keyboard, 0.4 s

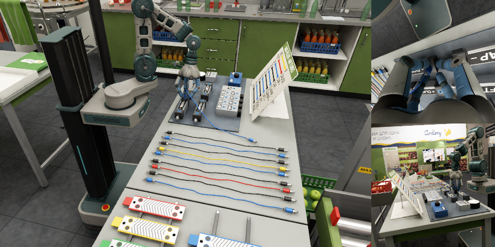R 0 666 1181, -14 97 -22, 97 18 16, 29, tips 0 -25 158, 23 0 157, 0 23 158, -24 0 158. Base. Camera 1584, 0 59 81, 100 1 0

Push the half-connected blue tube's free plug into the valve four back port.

> d6 r37 e1 z5 thumb 0 -2 0 index 3 0 0 middle 0 4 0 ring -2 0 0
